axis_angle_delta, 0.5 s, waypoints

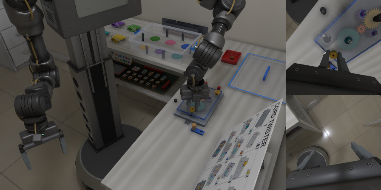R 333 -402 96, 23 -13 -97, -1 -99 13, 110. L 445 198 54, 0 0 -100, 57 82 0, 24. Base. Camera 953 -413 789, -63 44 -64, 60 80 -4

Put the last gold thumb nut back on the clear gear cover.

right position: 0.0 0.0 0.0; rotation: 0.94 -0.33 0.02 0.1
left position: 0.0 0.0 0.0; rotation: 0.00 0.00 -1.00 70.7; gripper: 0.0
base: 0.0 0.0 0.0
